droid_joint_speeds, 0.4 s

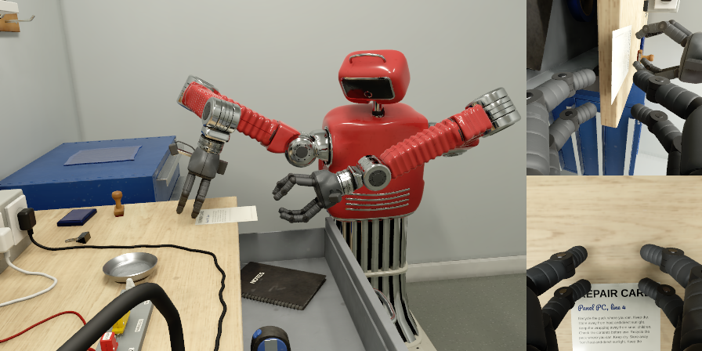R joints 20 122 3 109 -81 92 19, 447 -564 184, 0 -40 -91, -100 0 0, 48, tips 18 -32 147, 18 32 147, -18 32 147, -18 -32 146. L joints 133 -3 -112 98 -60 -9 -7, 448 -338 174, -1 -96 -26, 0 -26 96, 33, tips 18 24 146, 18 -25 146, -18 -25 146, -18 25 146. Torso joints 164. Camera 1552 -436 562, -96 5 -27, 7 100 -5

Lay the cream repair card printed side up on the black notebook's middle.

[-0.12, 0.11, 0.12, -0.46, 0.06, 0.07, -0.36, 0.64, 0.000, -0.004, -0.001, 0.000, 0.005, -0.001, 0.000, 0.003, -0.001, 0.000, -0.003, -0.001, -0.18, -0.33, 0.05, -0.41, -0.01, 0.08, -0.03, 0.80, 0.000, -0.003, 0.002, 0.000, -0.001, 0.002, 0.000, -0.001, 0.002, 0.000, 0.001, 0.002, 0.000]
